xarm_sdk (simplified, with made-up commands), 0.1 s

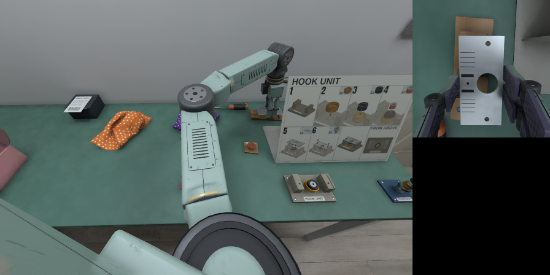R 872 -27 842, 7 -15 -99, -92 -40 -1, 53. Base. Head 22 50. Camera 228 29 1324, 60 24 -77, 37 -93 0
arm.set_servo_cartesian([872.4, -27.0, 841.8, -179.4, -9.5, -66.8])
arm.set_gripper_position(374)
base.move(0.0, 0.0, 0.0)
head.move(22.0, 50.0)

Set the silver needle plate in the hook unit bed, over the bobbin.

arm.set_servo_cartesian([827.4, 12.8, 854.8, -180.0, -9.5, -65.2])
arm.set_gripper_position(340)
base.move(0.0, 0.1, 0.0)
head.move(21.9, 50.0)
